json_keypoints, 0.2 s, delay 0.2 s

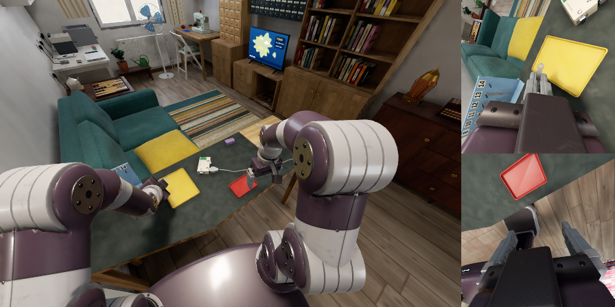R 316 -267 183, 0 0 -100, 0 -100 0, 94. L 479 113 123, 76 -9 -65, -61 -46 -64, 9. Base. Camera 16 -28 718, 65 -24 -73, -34 -94 0
{"right": {"points": [316.2, -267.0, 302.8, 316.0, -209.8, 182.9, 316.1, -323.8, 182.7]}, "left": {"points": [388.2, 124.3, 200.6, 470.1, 106.3, 113.6, 487.8, 119.7, 132.2]}, "base": [0.0, 0.0, 0.000]}

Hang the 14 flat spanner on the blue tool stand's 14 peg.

{"right": {"points": [316.1, -266.8, 302.8, 316.0, -209.7, 182.9, 316.0, -323.7, 182.8]}, "left": {"points": [411.7, 174.2, 175.0, 517.0, 179.6, 116.7, 518.2, 198.2, 124.1]}}
